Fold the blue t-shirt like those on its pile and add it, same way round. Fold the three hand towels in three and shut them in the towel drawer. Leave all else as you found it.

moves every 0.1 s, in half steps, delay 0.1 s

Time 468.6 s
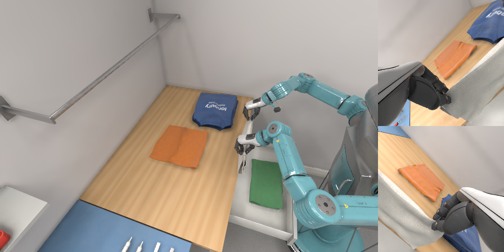C544 R579684449495600502405494531001t514534625i521550625m504552627e662657486 L559684392496600502591505459004t516466625i522448626m505448627e592649308

B467507495
B481504498
R496504501
hold
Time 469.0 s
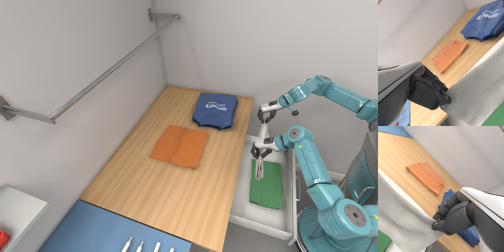C544 R591684444494600502406494533001t514534625i521550625m504552627e671657481 L571684387495600502591505458004t516466625i522448626m505448627e600649303

hold
hold
hold
hold
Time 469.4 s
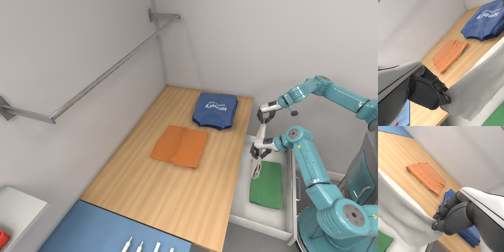C544 R590684444495600502406494533001t514534625i521550625m504552627e671657481 L570684388496600502591505458004t516466625i522448626m505448627e600649304

hold
hold
hold
L500500500
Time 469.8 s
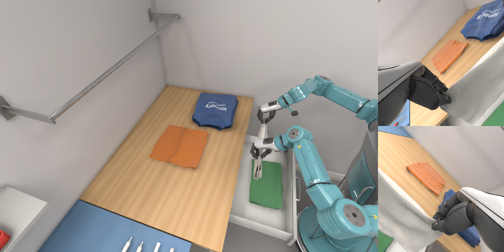C544 R590685444495600502406494533001t514534625i521550625m504552627e671657481 L570685388496600502591505458004t516466625i522448626m505448627e600649304

hold
hold
hold
hold
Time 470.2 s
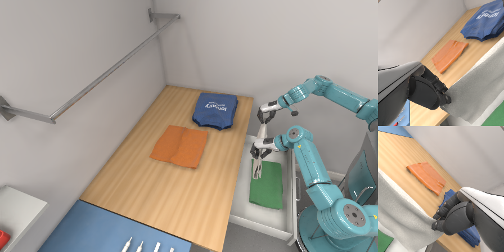C544 R590685444495600502406494533001t514534625i521550625m504552627e671657481 L570685388496600502591505458004t516466625i522448626m505448627e600649304

hold
hold
hold
hold
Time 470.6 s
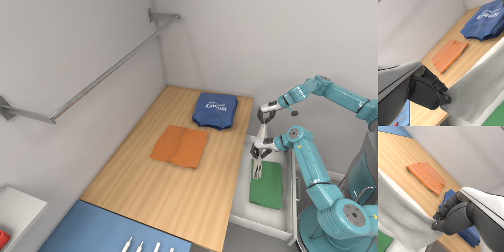C544 R590685444495600502406494533001t514534625i521550625m504552627e671657481 L570685388496600502591505458004t516466625i522448626m505448627e600649304

hold
hold
hold
hold
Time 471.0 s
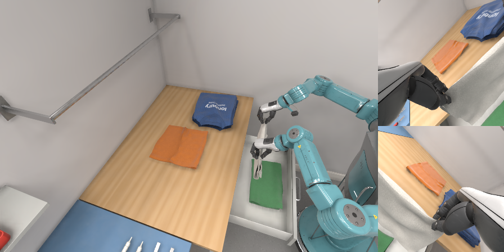C544 R590685444495600502406494533001t514534625i521550625m504552627e671657481 L570685388496600502591505458004t516466625i522448626m505448627e600649304

hold
hold
R506500494 L507500491
R514500484 L515500484
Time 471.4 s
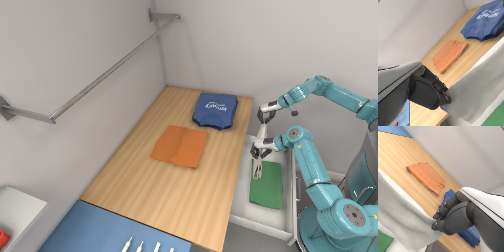C544 R590685444495600502406494533001t514534625i521550625m504552627e671657481 L570685388496600502591505458004t516466625i522448626m505448627e600649304

R518500479500498500500 L518500479500498500500
R518500479 L518500479
R519502481499498498500 L520502478
R518504479 L522502477
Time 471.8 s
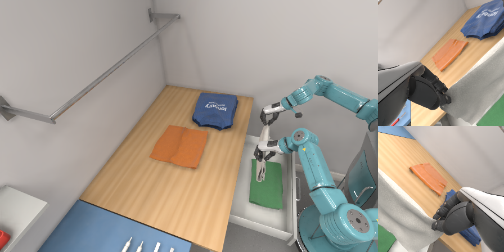C544 R594685440495600502405495532001t514534625i521550625m504552627e671657481 L574685383495600502591505459004t516466625i522448626m505448627e600649298

R519506476499498498500 L522504477499498498500
R522506477 L523506477
R522506477500498500500 L523506477
R522508477500496500500 L523506477
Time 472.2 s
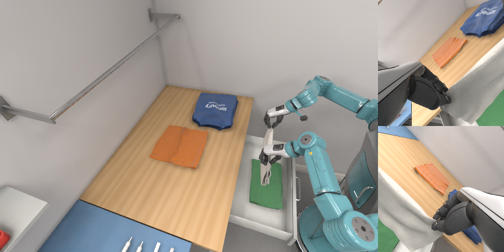C544 R599686435496600501405495530001t514534625i521550625m504552627e671657481 L579686378496600502591504459004t516466625i522448626m505448627e601650294

R522510479 L523508477499498498500
R523510481499498498500 L526508478
R524510483499498498500 L527510480e505496485
R524512485499496498500 L526512482500498500500
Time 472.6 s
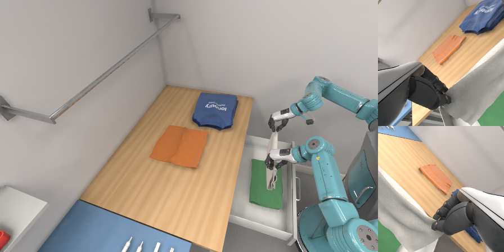C544 R603688430496600501404496528001t514534625i521550625m504552627e671658481 L584687373497600502592504460004t516466625i522448626m505448627e602650289

R526516489 L526512484
R528520488e505502502 L527514486499498498500
R528524490499500498500 L528518488
R528530490499500496500 L529526487497500497500
